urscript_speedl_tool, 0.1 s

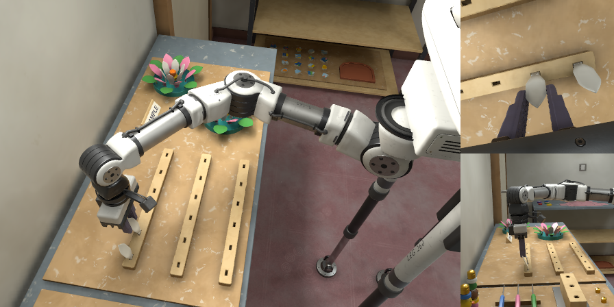R -211 779 423, 6 100 0, -17 1 -99, 25. Base. Camera 1652, 3 77 64, 100 -4 0

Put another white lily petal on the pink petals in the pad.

speedl(in_tool([0.011, -0.002, -0.140, 0.00, 0.00, 0.00]), a=5)
rq_move(205)
set_base([0.000, 0.000, 0.00])
